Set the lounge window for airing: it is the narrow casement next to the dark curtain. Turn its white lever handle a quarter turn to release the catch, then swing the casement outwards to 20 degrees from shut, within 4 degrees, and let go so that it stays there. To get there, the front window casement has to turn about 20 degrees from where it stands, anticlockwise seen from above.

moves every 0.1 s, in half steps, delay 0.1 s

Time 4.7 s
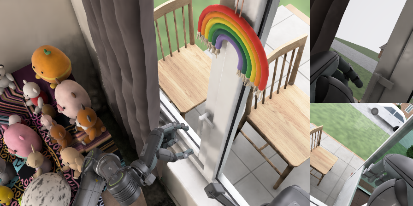C558 R550669288500600500583500556114t518487647i525624648m505625649r485625645l467623622e512678218 L515738363588539526514532406035t518481648i518408649m508448589r488452579l474453571e435793364

hold
hold
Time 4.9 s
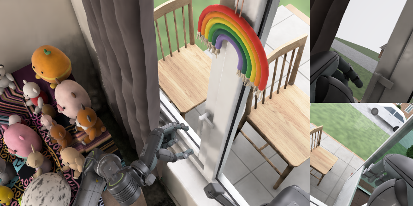C558 R550669288500600500583500556114t518487647i525624648m505625649r485625645l467623622e512678218 L515739363588539526514532406035t518481648i518408649m508448589r488452579l474453571e435794364

hold
L499500494
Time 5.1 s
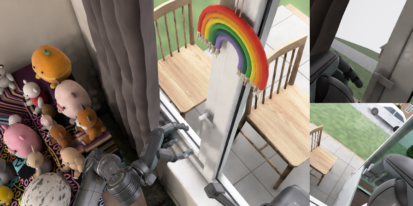C558 R551669288500600500583500556114t518487647i525624648m505625649r485625645l467623622e512678218 L515739363588539527514532406035t518481648i518408649m508448589r488452579l474453571e435794364

Re506506504
hold
hold
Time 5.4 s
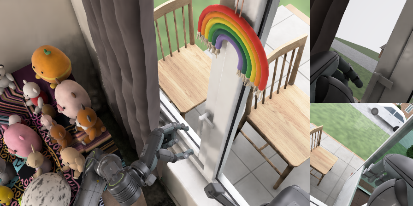C558 R550669288500600500583500556114t518487647i525624648m505625649r485625645l467623622e512679218 L515739363588539527514532406035t518481648i518408649m508448589r488452579l474453571e436794364

hold
hold
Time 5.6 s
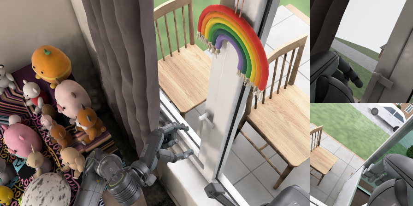C558 R551669289500600500583500556114t518487647i525624648m505625649r485625645l467623622e513679219 L515739363588539527514532406035t518481648i518408649m508448589r488452579l474453571e436794364

hold
L503504505501496497500t500497500i500502500
L511510517502492495500t500494500i500505500
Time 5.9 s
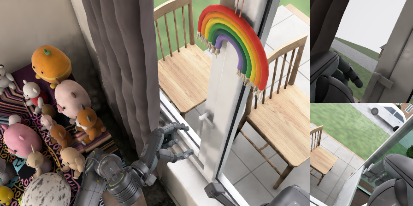C558 R551669289500600500583500556114t518487647i525624648m505625649r485625645l467623622e513679219 L515739363588539527514532406035t518481648i518408649m508448589r488452579l474453571e436794364

L520518531503484492500
L524526539503478492500t500496500i500504500
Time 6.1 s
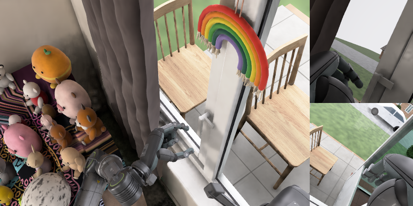C558 R550669288500600500583500556114t518487647i525624648m505625649r485625645l467623622e513679219 L515739364588538528516532407031t518478648i518410649m508448589r488452579l474453571e437795363

L524532539502474490500t500496500i500504500
L524538535503472492500i500504500
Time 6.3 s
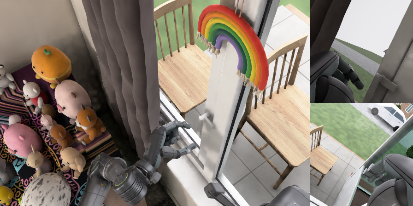C558 R550669288500600500583500556114t518487647i525624648m505625649r485625645l467623622e512679219 L517740368587536533521532408027t518475648i518413649m508448589r488452579l474453571e441800361

L524538526501476493500t500496500i500504500
L526536521500480496500t500496500i500504500
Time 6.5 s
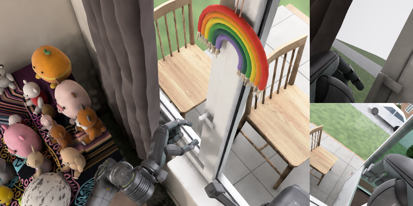C558 R551669289500600500583500556114t518487647i525624648m505625649r485625645l467623622e512679218 L519743372586534539529532410023t518473648i518415649m508448589r488452579l474453571e446807357

L523530515t500496500i500504500
L521524512499492498500t500496500i500504500
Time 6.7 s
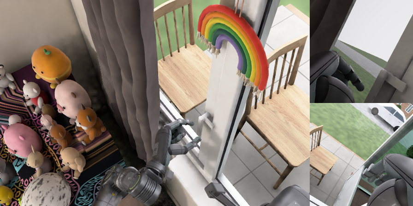C558 R551669288500600500583500556114t518487647i525624648m505625649r485625645l467623622e512678218 L521746374584533544534531411020t518471648i518417649m508448589r488452579l474453571e451812353

L515516508t500496500i500504500
L511510504t500496500i500504500
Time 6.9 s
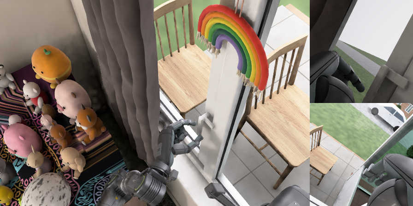C558 R551669288500600500583500556114t518487647i525624648m505625649r485625645l467623622e512678218 L523748375583532546537531412017t518468648i518420649m508448589r488452579l474453571e454815350

L506506499500498500500t500496500i500505500
L504504498t499496500i500505500
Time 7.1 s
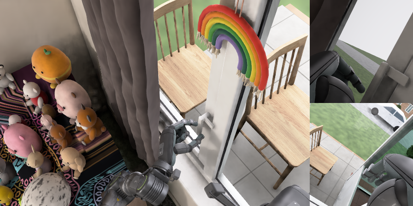C558 R551669288500600500583500556114t518487647i525624648m505625649r485625645l467623622e512678218 L524749376582532546537530412013t519466648i518422649m508448589r488452579l474453571e455816349

Lt499496500i500505500
L501500497t499496500i500505500
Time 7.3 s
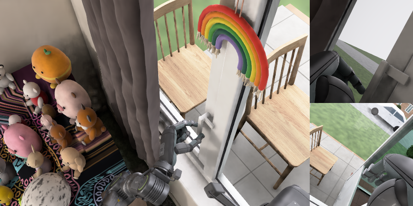C558 R550669288500600500583500556114t518487647i525624648m505625649r485625645l467623622e512678218 L524750376582533547538530412009t518464648i518425649m508448589r488452579l474453571e455817348

Lt500501500i500505500
Lt500499500i500501500
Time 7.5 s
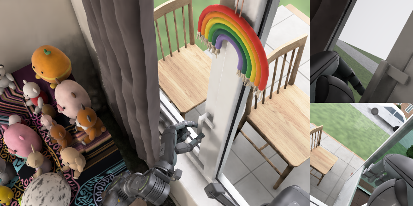C558 R551669288500600500583500556114t518487647i525624648m505625649r485625645l467623622e512678218 L525750376582533547538530413006t518462648i518428649m508448589r488452579l474453571e455817348

Lt501492498i501507498m500500499r500500499l501500499
Lt501484495i502513495m500500496r500500496l501500497
Lt502481494i503517494
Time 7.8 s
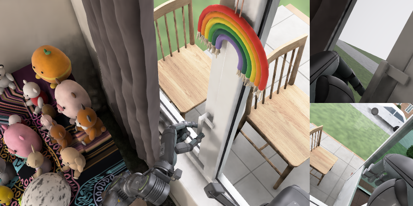C558 R550669288500600500583500556114t518487647i525624648m505625649r485625645l467623622e512678218 L525750377582533547538530413006t518462648i519429649m508448588r488452579l475453571e456817348

L495500503507496505500t501482494m500500496r500500496l501500497
L490498507514494511500t501480493i503519493m500500496r500500497l501499497
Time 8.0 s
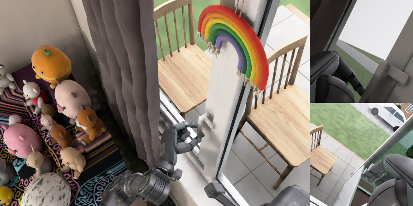C558 R551669288500600500583500556114t518487647i525624648m505625649r485625645l467623622e512678218 L525750377582533547538530413004t518460648i519430649m508448585r488452576l475453568e456817348

L484496517524490517500m500500496r500500497
L480492523533488522500m500500496r500500497l500499497
